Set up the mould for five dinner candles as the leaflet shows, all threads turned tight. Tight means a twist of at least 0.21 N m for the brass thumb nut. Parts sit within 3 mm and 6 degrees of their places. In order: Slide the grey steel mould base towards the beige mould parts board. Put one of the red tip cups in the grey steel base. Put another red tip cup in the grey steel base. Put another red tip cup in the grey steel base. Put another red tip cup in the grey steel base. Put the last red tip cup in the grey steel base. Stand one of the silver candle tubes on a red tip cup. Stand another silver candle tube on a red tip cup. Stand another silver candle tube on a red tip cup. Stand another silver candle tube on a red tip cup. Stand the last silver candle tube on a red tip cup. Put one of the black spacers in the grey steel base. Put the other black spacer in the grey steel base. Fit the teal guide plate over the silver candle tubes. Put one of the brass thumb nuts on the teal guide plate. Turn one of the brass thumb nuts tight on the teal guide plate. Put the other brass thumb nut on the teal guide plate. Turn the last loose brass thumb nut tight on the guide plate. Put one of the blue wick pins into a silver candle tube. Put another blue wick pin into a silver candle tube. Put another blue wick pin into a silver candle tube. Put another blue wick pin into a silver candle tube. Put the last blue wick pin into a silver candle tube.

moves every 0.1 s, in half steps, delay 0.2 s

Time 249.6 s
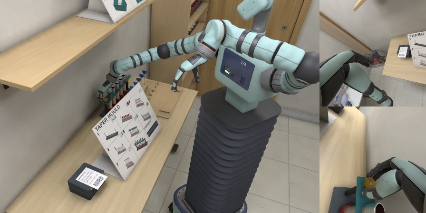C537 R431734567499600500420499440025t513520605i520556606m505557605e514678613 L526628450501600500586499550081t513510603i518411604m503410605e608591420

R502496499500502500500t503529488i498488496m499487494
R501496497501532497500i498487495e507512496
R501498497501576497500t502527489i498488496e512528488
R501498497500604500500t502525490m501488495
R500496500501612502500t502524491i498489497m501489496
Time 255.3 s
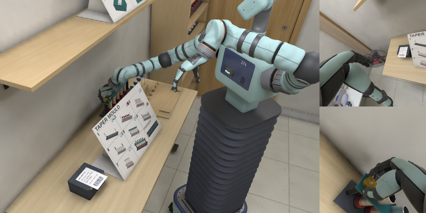C537 R431735567501600499413501549022t512522604i520556605m505557605e514688594 L526628450501600500586500550081t513510603i518411604m503410605e608591420

R503496498503556501500t501503500i500499500m500499500
R504494500503504501500t501500500i500501500m500501500
R503494501501446502500t501499500i500501500m500501500
R503496501501406502500t500498500i500502500m500501500
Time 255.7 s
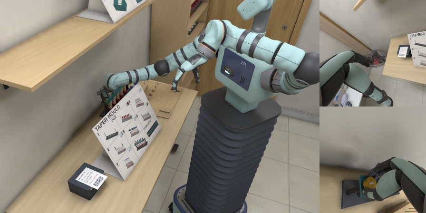C537 R431735567500600500451500587023t511522604i520556605m505558605e511687581 L525628450501600500586499550081t513510603i518411604m503410605e608591420

R505496501500390500500t500498500i500503500m500502500e523494614
R505496501500388500500t499498500i500502500
R503498501499388498500t500498500
R503498501497388499500t500498500i500501500
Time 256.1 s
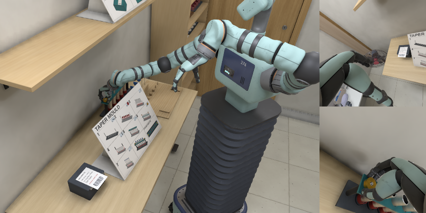C537 R431735567500600501406500535028t512519604i520559605m505560605e516687603 L526628451500600500586500550081t513510603i518411604m503410605e608591420

R501496502497392499500
R501494502498404501500t501504500i500498500m501497500
R498494501497442502500i500496500m501496500
Rt500505500m500496500
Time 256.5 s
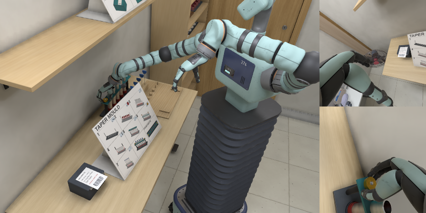C537 R431735567501600501411501455030t512518604i520560605m505561605e515679612 L526628451500600500586500550081t513510603i518411604m503410605e608591420

R503496501500498500500t500507498m500497499
R503496501500512500500t502523493i499492498m499491497
R502496499500550500500t504535485i498485495m499485493
R503496498500588500500t504537482i497483493m499483491
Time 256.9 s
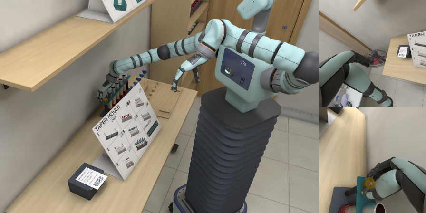C537 R431735567500600500419500442023t513521604i520556605m505557605e515679612 L526628450501600500586500550081t513510603i518411604m503410605e608591420

R501496497500606500500i497482493m499481491
R499496498500612500500t504533485i497483494m500483493
R500496500501614502500t503529488i498486495m501486495
R500496500501612502500t502522492i499490497m502491497
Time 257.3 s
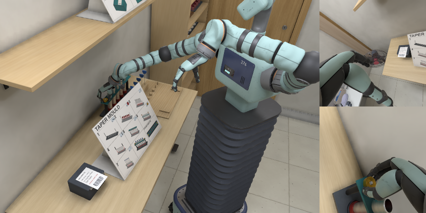C537 R431735567501600499401501515019t513523604i520555605m503555604e515684607 L526628451501600500586500550081t513510603i518411604m503410605e608591420

R500496500501612502500t501514496i499494499m501494498
R502496499503606501500t501509498i500497499m500496499
R503496498503566498500t502504500i499499500m500498500
R504496500502516499500t503500500i500501500m500499500
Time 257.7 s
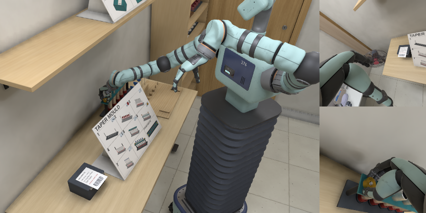C537 R431735567499600499437501578021t510522604i520555605m505557605e511687583 L526628450500600500586500550081t513510603i518411604m503410605e608591420

R504496502501456502500t503499500i499501500m500500499
R505496501501410502500t503499500i500502500m500500499e524516600
R505496501500392500500t501499500i500503500m500502500
R505498501499388498500t500497500i500504500m499503500
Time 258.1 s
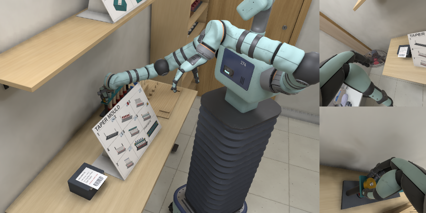C537 R430735567499600500433499574025t512520605i520556605m505558605e513688591 L525628450501600500586499550081t513510603i518411604m503410605e608591420

R504498500499386498500t500497499
R502498499500386500500t500497500m500501500
R502496499498390501500t500499500m501500500
R501496502497398499500t500502500i500499500m501499500
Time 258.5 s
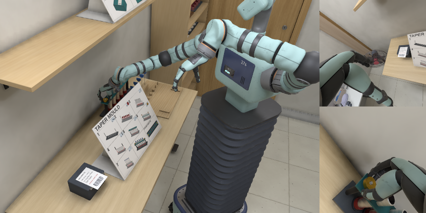C537 R431735567500600501400500497030t512517604i520560605m504561605e516682611 L526628451500600500586500550081t513510603i518411604m503410605e608591420

R501494502498434501500t500506500i500496500m501496500
R500496500t500505500
R502496499498496501500t500504500i500496500m500496500
Rt501512497i500496499m500496498
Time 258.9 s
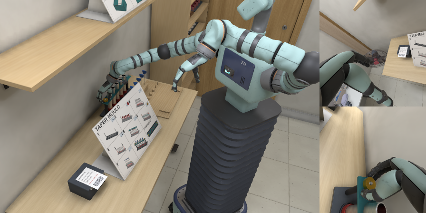C537 R431735567500600500419500441027t513519604i520558605m505558605e514678613 L525628450501600500586499550081t513510603i518411604m503410605e608591420

Rt503527491i499489497m499489496
Rt505538482i498483494m499483492
R502496499
Rt505538481i497482493m500482492
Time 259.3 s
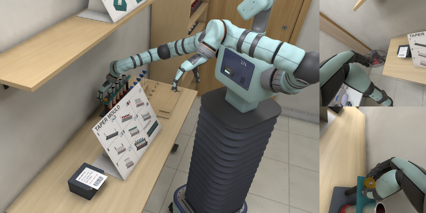C537 R431735567500600500420499441021t513522604i520555605m505556604e514678613 L526628451501600500586500550081t513510603i518411604m503410605e608591420

Rt505537481
R501496497502514499500
R501496497501528497500
R502496499500536500500t505536482
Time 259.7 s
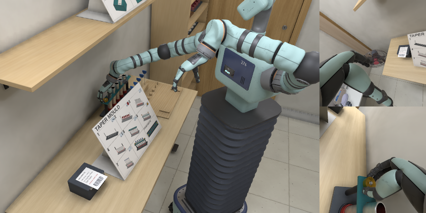C537 R431735567500600500416500446020t511523604i520555605m505556604e514678613 L526628451501600500586500550081t513510603i518411604m503410605e608591420

R502496499500538500500t506534484i498484495m499483493
R500496500500536500500t507533485i498485495m499483493
R500496500500536500500t508531486i498486495m499484493
R500496500500538500500t509529488i498488496m499485494
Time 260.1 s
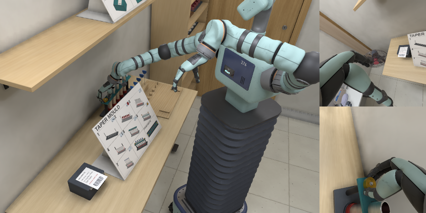C537 R431735567501600500405501468020t509523604i520554605m505556605e515679613 L526628450501600500586499550081t513510603i518411604m503410605e608591420

R500496500501538502500t508527489i498489496m499486494
R500496500501536502500t507526490m500487495
R500496500500534500500i498490497
R501496502500522500500t509526491
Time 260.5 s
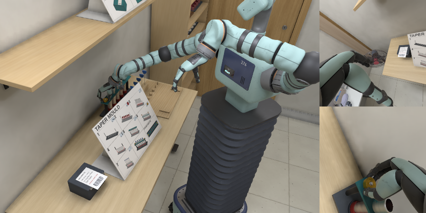C537 R431735567500600500400500496020t509522604i521554605m505556605e515682610 L526628450501600500586500550081t513510603i518411604m503410605e608591420

R503496501500510500500
Rt511526491
hold
Rt505520494i498493498m499489496
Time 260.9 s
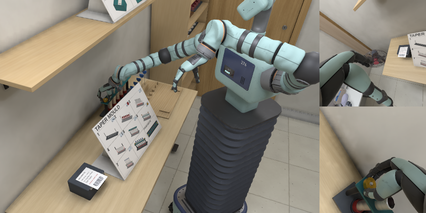C537 R431735566500600499400500506020t513522604i521553605m506557605e515683609 L526628450501600500586499550081t513510603i518411604m503410605e608591420

Rt499507498i499497499m500496498
Rt497499500i500501500m500501500
Rt497498500i500501500
Rt498498500i500502500m500502500
Rt498498500i500502500m500502500
